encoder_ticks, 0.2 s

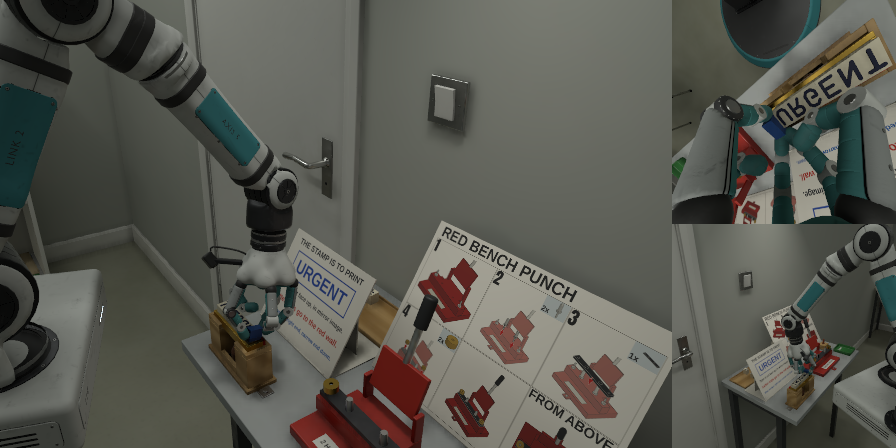R joints -25 19 124 -9 48 14, 419 137 105, -12 -19 -97, 94 30 -17, 15, tips 0 -35 145, 25 -8 108, 7 1 141, -4 1 141, -24 -8 107. Torso joints 642. Base. Camera 322 -639 687, 25 86 -44, 96 -27 2
1761,2267,3454,1945,2599,2203,15,0,-35,145,25,-8,108,7,1,141,-4,1,141,-24,-8,107,642,0,0,2048

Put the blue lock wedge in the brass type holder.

1756,2219,3518,1920,2506,2237,0,0,-25,144,26,-8,108,-3,-3,135,5,-3,135,-24,-9,107,642,0,0,2048
